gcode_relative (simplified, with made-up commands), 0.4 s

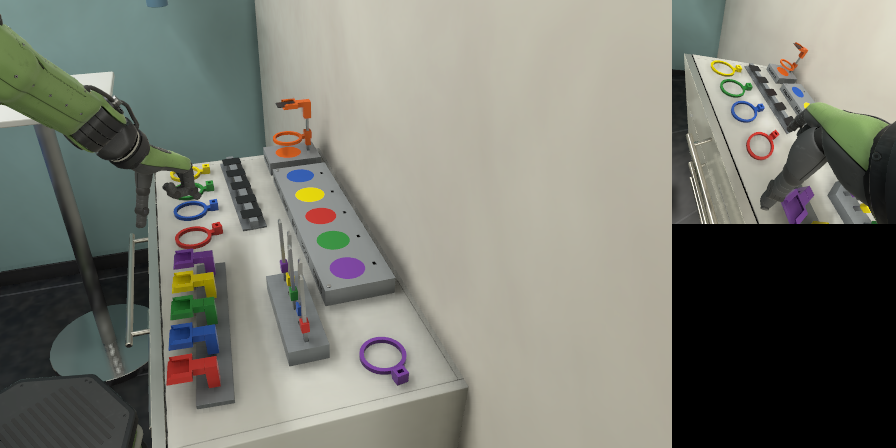R 285 -400 104, 0 0 -100, 100 1 0, 72, tips 15 -12 123, 15 105 124, 6 44 74, -10 40 66. Base. Camera -173 -1147 602, 65 53 -54, 63 -77 0

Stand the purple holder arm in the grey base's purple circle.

G91 G1 X5.1 Y-20.1 Z2.3 A-1.7 B0.0 C13.3 S43.7
M100 (thumb) 0.3 16.2 0.6
M100 (index) 0.1 -18.0 0.6
